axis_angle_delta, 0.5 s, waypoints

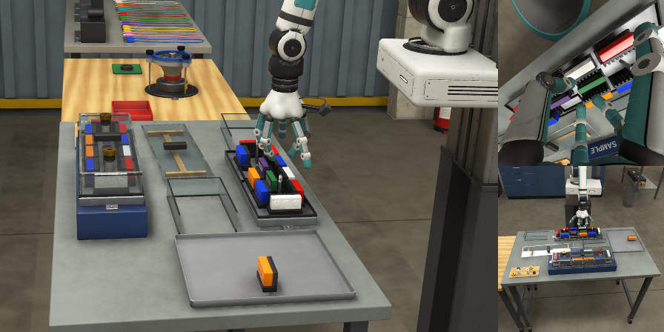R 409 41 956, 0 -1 -100, 99 13 0, 38, tips 0 -27 147, 102 -33 137, 16 21 147, -16 21 146, -102 -33 138. Base. Camera 697 1819 1583, -11 -93 -35, -99 10 5

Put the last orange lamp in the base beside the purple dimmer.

position: 3.5 17.7 1.1; rotation: 0.37 0.03 0.93 4.8; gripper: 3.8; thumb: 0.0 0.0 0.0; index: 1.1 -0.4 -0.8; middle: 0.0 0.0 0.0; ring: 0.0 0.0 0.0; little: -1.0 -0.3 -0.9
